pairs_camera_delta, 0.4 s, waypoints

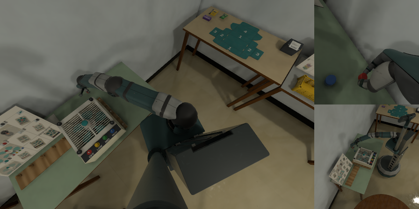R -597 -112 899, 0 36 93, -91 -39 15, 6, tips 15 32 124, 15 63 125, 7 44 68. Base. Camera 1573, 0 -36 -93

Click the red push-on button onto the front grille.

position x=+0 y=-3 z=-9 rotation rx=+0.2 ry=+0.3 rz=+0.1 grip=-6 thumb thumb_x=+1 thumb_y=+11 thumb_z=-3 index index_x=+1 index_y=-11 index_z=-3 middle middle_x=+0 middle_y=+0 middle_z=-4 | base forward=+0 left=+0 turn_left=+0.0
